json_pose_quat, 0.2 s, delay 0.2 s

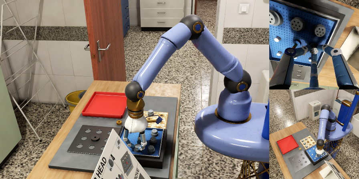R 464 255 86, 1 1 -100, 28 96 1, 19, tips 0 -18 146, 15 9 147, -14 8 147. Base. Camera 287 1148 841, 17 -86 -48, -98 -17 -5
{"arm": {"position": [0.464, 0.255, 0.086], "rotation": [0.002, 0.141, 0.990, 0.003], "gripper": 0.019, "thumb": [0.000, -0.018, 0.146], "index": [0.015, 0.009, 0.147], "middle": [-0.014, 0.008, 0.147]}, "base": [0.000, 0.000, 0.000]}

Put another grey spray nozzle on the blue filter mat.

{"arm": {"position": [0.464, 0.255, 0.085], "gripper": 0.017, "thumb": [0.000, -0.019, 0.146], "index": [0.016, 0.009, 0.147], "middle": [-0.016, 0.008, 0.147]}}
